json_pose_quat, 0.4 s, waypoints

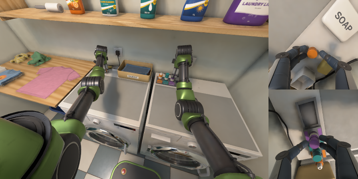R 800 -118 90, -1 -1 -100, -99 13 0, 28, tips 0 -22 144, 12 24 146, -12 23 146. L 799 502 17, 0 0 -100, 76 65 -1, 33, tips 0 25 146, 12 -25 147, -12 -25 146. Base. Camera 113 23 583, 66 18 -73, 27 -96 0
{"right": {"position": [0.800, -0.118, 0.090], "rotation": [0.004, 0.659, -0.752, 0.000], "gripper": 0.028, "thumb": [0.000, -0.022, 0.144], "index": [0.012, 0.024, 0.146], "middle": [-0.012, 0.023, 0.146]}, "left": {"position": [0.799, 0.502, 0.017], "rotation": [0.001, -0.419, -0.908, 0.003], "gripper": 0.033, "thumb": [0.000, 0.025, 0.146], "index": [0.012, -0.025, 0.147], "middle": [-0.012, -0.025, 0.146]}, "base": [0.000, 0.000, 0.000]}

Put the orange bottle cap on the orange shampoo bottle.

{"right": {"rotation": [0.010, 0.659, -0.752, -0.004], "gripper": 0.017, "thumb": [0.000, -0.016, 0.145], "index": [0.012, 0.016, 0.147], "middle": [-0.012, 0.016, 0.147]}, "left": {"position": [0.799, 0.501, 0.018], "rotation": [0.003, -0.423, -0.906, 0.004], "gripper": 0.007, "thumb": [0.000, 0.017, 0.146], "index": [0.012, -0.015, 0.147], "middle": [-0.012, -0.017, 0.146]}, "base": [0.000, 0.001, 0.000]}
